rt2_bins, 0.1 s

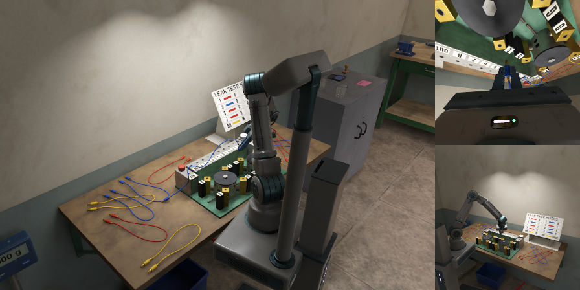R 357 -343 184, 46 30 -84, -51 86 2, 13. Base. Camera -320 988 1094, 45 -73 -52, -85 -53 1

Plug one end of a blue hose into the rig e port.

0 127 127 123 128 128 128 254 128 128 128
